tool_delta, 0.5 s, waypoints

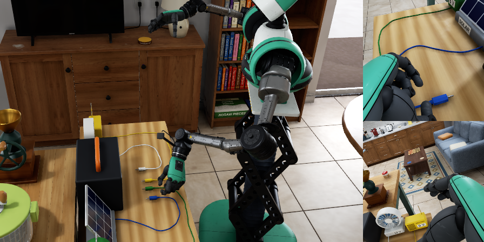R -57 693 1820, -29 57 -77, -95 -12 27, 96, tips 15 -12 123, 21 106 124, 4 106 125, -13 107 122, -28 104 102. L -39 1096 1233, -51 86 -10, -22 -1 98, 14, tips 17 -26 106, 17 -67 108, 6 -43 74, -10 -40 66, -21 -39 60. Base. Camera 1980, 2 54 84, 100 -4 0

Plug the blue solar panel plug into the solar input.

R500500500 L492498556501499501500t500499500i500501500m500500500r500500501l500500500 B500500500
